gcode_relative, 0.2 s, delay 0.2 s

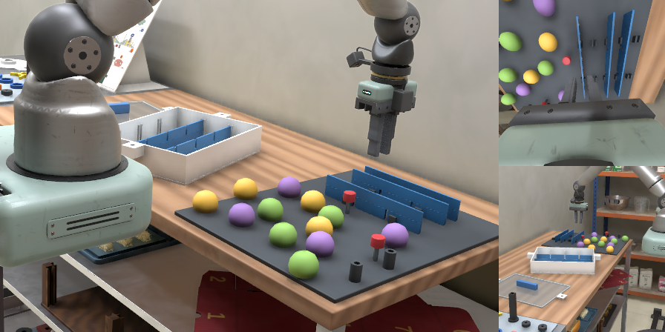R 595 -113 135, 0 0 -100, 100 0 0, 20. Base. Camera -456 -892 499, 65 69 -31, 74 -66 8

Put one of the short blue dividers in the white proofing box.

G91 G1 X0.0 Y0.0 Z-26.6
